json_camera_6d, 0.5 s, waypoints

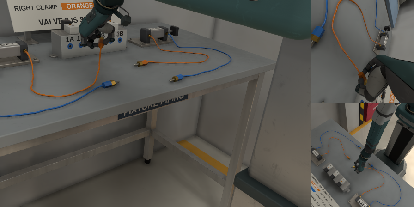R -156 -173 989, 20 44 88, -96 26 10, 2, tips 17 34 106, 18 59 107, 6 45 63. Camera 358, 9 -90 -43
{"arm": {"position": [-0.156, -0.173, 0.989], "rotation": [0.182, 0.863, -0.471, -0.962, 0.255, 0.096], "gripper": 0.002, "thumb": [0.017, 0.034, 0.106], "index": [0.018, 0.059, 0.107], "middle": [0.006, 0.045, 0.063]}}

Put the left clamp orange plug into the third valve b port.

{"arm": {"position": [-0.098, -0.208, 1.089], "rotation": [0.675, 0.642, -0.363, -0.707, 0.704, -0.069], "gripper": 0.000, "thumb": [0.018, 0.045, 0.101], "index": [0.020, 0.048, 0.101], "middle": [0.006, 0.045, 0.063]}}
